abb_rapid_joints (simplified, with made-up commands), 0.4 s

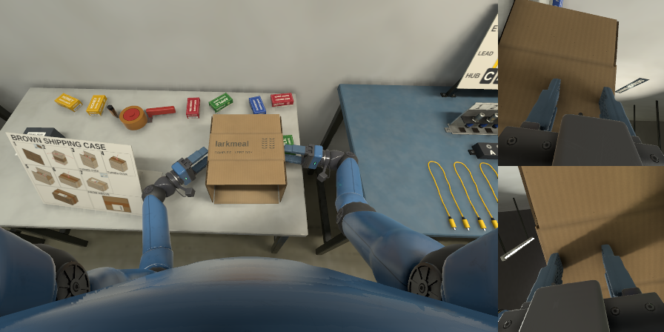R joints 18 23 43 87 -98 -24, 545 -138 915, 17 99 1, 1 1 -100, 55. L joints 19 -3 78 97 -66 -16, 534 161 914, 70 -71 0, 0 0 100, 55. Torso joints 732. Base. Head 0 61. Camera 95 0 1639, 48 0 -88, 0 -100 0
T_ROB_R: MoveAbsJ [18.4,22.9,43.3,86.8,-98.0,-24.3], v10, fine, tool0;
T_ROB_R: g_MoveTo 54.9;
T_ROB_L: MoveAbsJ [19.4,-2.9,78.1,96.7,-65.9,-16.3], v10, fine, tool0;
T_ROB_L: g_MoveTo 55.2;
Set_torso [731.8];
Set_base [0.0,0.0,0.0];
Set_head [0.0,61.4];

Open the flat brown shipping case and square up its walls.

T_ROB_R: MoveAbsJ [17.6,21.7,46.4,86.7,-97.5,-21.4], v40, fine, tool0;
T_ROB_R: g_MoveTo 55.0;
T_ROB_L: MoveAbsJ [18.7,-3.1,79.5,95.8,-65.8,-14.2], v20, fine, tool0;
Set_base [0.2,0.0,0.0];
Set_head [0.1,61.3];
